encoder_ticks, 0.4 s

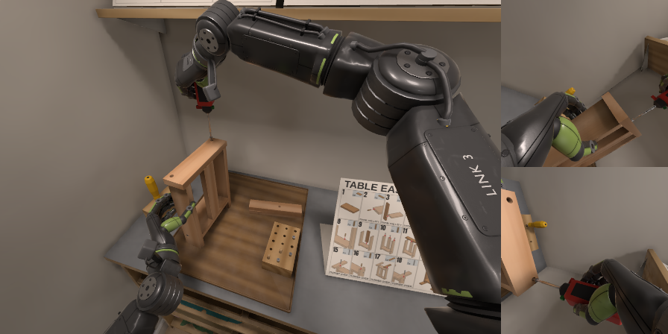R joints 117 12 -100 60 91 -52 -33, 679 -16 457, 66 -29 -69, 33 94 -8, 35, tips 14 19 125, 21 69 125, 4 69 124, -12 69 121, -27 67 109. L joints 12 22 -42 119 131 54 -25, 517 82 226, 80 -59 1, -59 -80 -1, 53, tips 14 -12 124, 21 -80 125, 4 -81 125, -13 -81 122, -27 -76 109. Torso joints 455. Base. Head -13 38. Camera 105 -19 637, 77 -17 -61, -22 -98 0
3380,2182,916,2736,3078,1459,1673,35,14,19,125,21,69,125,4,69,124,-12,69,121,-27,67,109,2179,2300,1567,3401,3533,2663,1760,53,14,-12,124,21,-80,125,4,-81,125,-13,-81,122,-27,-76,109,455,0,0,2048,1903,2477

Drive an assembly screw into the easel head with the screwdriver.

3374,2179,907,2736,3071,1462,1694,20,30,80,87,20,39,113,5,55,119,-12,63,119,-27,65,109,2179,2299,1566,3401,3531,2663,1760,39,17,-65,104,21,-49,116,4,-63,121,-12,-73,121,-27,-76,109,455,0,0,2048,1903,2477
